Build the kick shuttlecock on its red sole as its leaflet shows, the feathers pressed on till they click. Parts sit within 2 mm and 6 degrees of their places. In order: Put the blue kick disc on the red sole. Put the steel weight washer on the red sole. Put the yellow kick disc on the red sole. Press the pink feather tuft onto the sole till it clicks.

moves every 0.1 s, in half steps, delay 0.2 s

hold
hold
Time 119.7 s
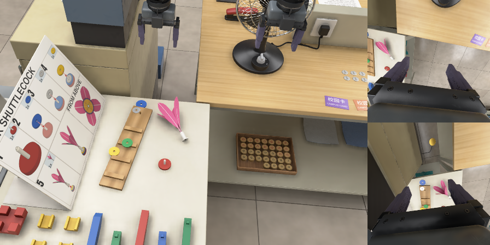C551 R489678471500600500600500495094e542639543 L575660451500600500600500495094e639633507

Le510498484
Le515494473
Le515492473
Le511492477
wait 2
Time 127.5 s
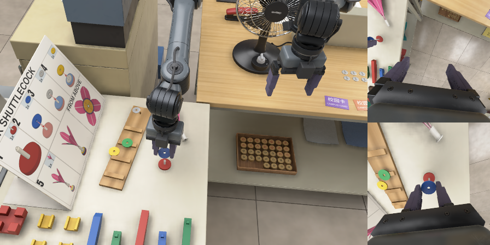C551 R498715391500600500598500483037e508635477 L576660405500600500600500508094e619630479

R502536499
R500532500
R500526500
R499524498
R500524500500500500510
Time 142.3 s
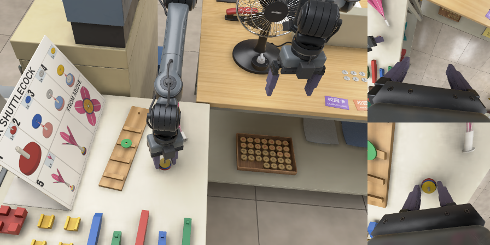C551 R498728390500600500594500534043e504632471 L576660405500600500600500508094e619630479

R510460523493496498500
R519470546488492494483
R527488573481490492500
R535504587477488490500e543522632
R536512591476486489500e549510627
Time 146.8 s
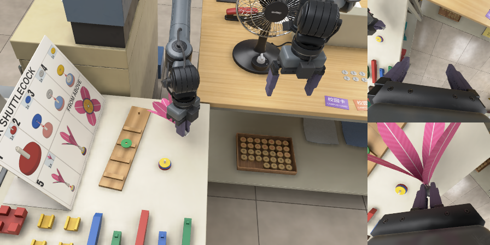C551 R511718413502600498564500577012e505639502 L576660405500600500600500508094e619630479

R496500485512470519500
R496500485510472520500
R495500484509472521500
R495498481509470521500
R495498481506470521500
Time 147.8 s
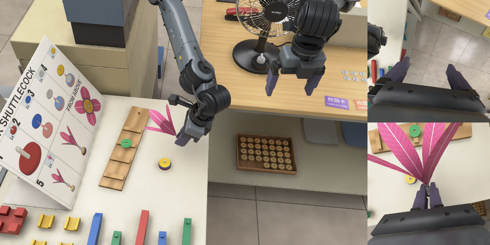C551 R509717403461592505512500599012e493633476 L576660405500600500600500508094e619630479

R495500478499470521500
R495498478497472522500
R497498477497472522500
R499500476496470521500
R497500474493470521500
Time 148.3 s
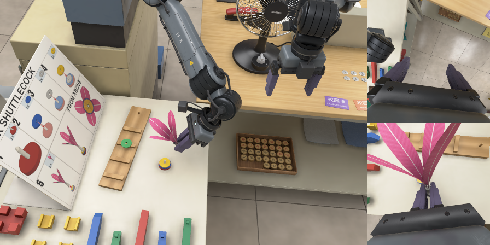C551 R507717397443582491484500599012e491628466 L576660405500600500600500508094e619630479

R497500477493470521500
R499498476493470521500
R500498474490470520500
R502498473488470520500
R503500475489470519500
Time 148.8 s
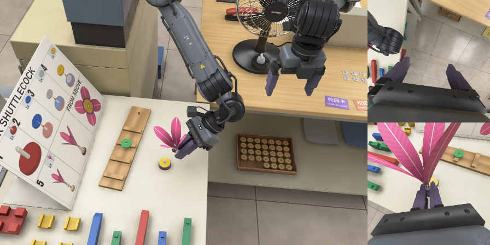C551 R507717390434568468457500590012e493623458 L576660405500600500600500508094e619630479

R503500478488472517500
R503498478487472516500
R502498483490478513500
R501498489493486508500
hold
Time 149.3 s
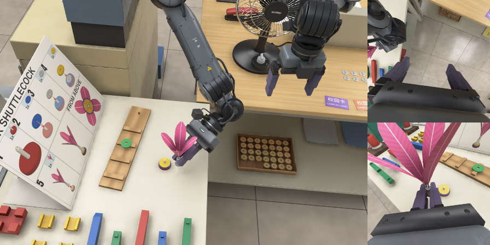C551 R507716384436551443434500575012e496620452 L576660405500600500600500508094e619630479

R502500499
R500500500500500500500
hold
R497500502
R481502512
R463502521
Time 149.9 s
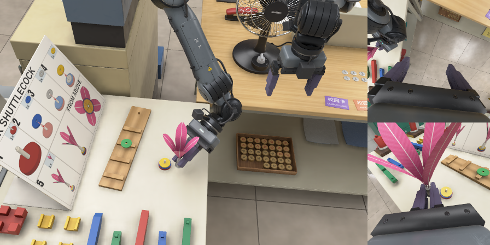C551 R507716383437549440431500572012e497619451 L576660405500600500600500508094e619630479

R453504527
R455504528
R472510519
R488516507
R500518500
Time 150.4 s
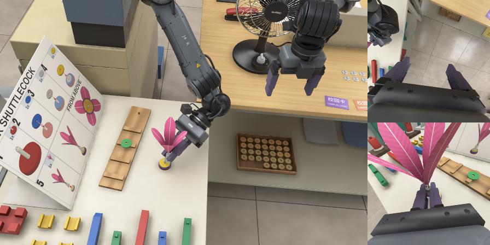C551 R498717388437549440431500572012e488618452 L576660405500600500600500508094e619630479

R503520500
R500522503
R501524502
R499524498
R500522500
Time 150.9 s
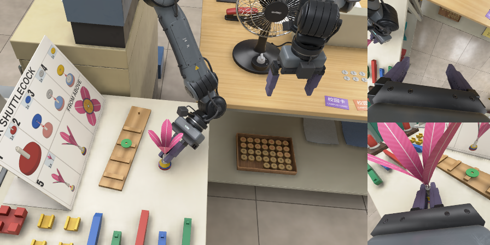C551 R497722390437549440431500572012e492620454 L576660405500600500600500508094e619630479

R500522500
R500518500503498498500
R501510502
R501502502
R501500502
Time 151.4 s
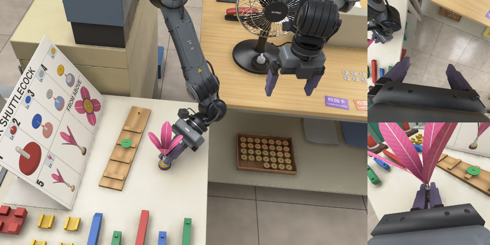C551 R497724389435546440432500573012e496622455 L576660405500600500600500508094e619630479

R501500502
hold
hold
R501500502500500500522
hold
R500500500
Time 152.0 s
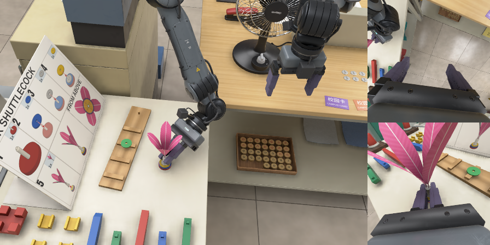C551 R497723389437548440431500572012e493621455 L576659405500600500600500508094e619630479

hold
hold
hold
hold
hold
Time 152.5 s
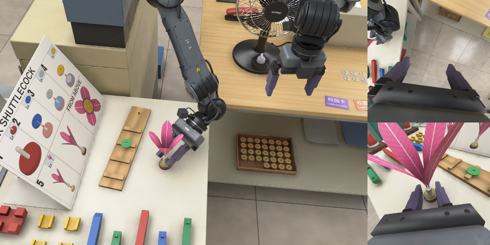C551 R497723389437548440431500572034e494621455 L576660405500600500600500508094e619630479

R505494506
R515486516
R528474526
R543462538
R549454546
R550454547
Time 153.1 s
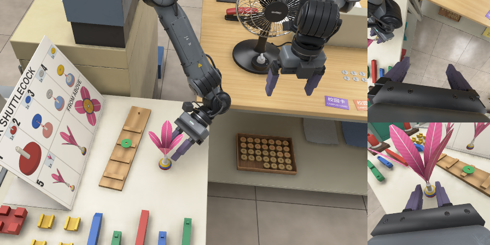C551 R502719394437548440431500572034e490620454 L576660405500600500600500508094e619630479

R541460539
R529472528
R515484516
hold
R501500502
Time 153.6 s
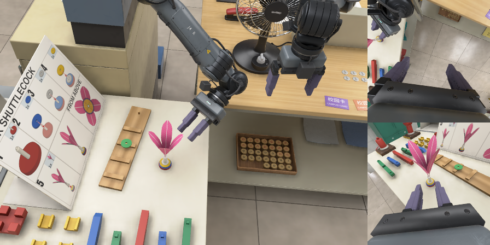C551 R512709404437548440431500572034e485618453 L576660405500600500600500508094e619630479

hold
hold
hold
hold
hold
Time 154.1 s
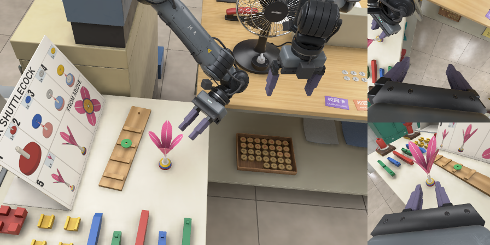C551 R513709404437548440431500572034e485618453 L576660405500600500600500508094e619630479

hold
hold
hold
hold
hold
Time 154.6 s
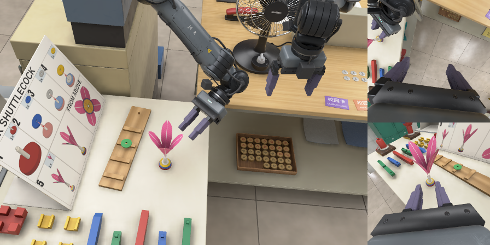C551 R513709404437548440431500572034e485618453 L576660405500600500600500508094e619630479

done
